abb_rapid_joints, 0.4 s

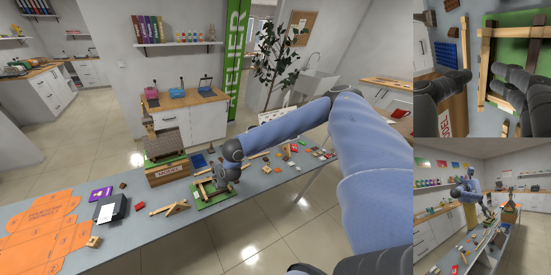R joints 95 45 -118 139 -66 -50 -8, 611 -183 121, 56 7 -82, -82 -8 -57, 28, tips 0 -27 176, 15 24 178, -15 24 178. Torso joints 691. Base. Camera 140 -26 781, 77 -18 -61, -23 -97 0
MoveAbsJ [95.4,44.5,-118.4,139.2,-65.6,-50.1,-7.9], vmax, fine, tool0;
g_MoveTo 28.3;
Set_thumb [0.0,-27.0,176.3];
Set_index [15.2,23.5,177.8];
Set_middle [-15.2,24.1,177.7];
Set_torso [691.4];
Set_base [0.0,0.0,0.0];

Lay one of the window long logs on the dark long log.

MoveAbsJ [93.8,44.6,-118.2,137.7,-63.9,-50.9,-10.2], vmax, fine, tool0;
g_MoveTo 28.8;
Set_thumb [0.0,-26.4,176.2];
Set_index [15.2,24.8,177.9];
Set_middle [-15.2,25.2,177.9];
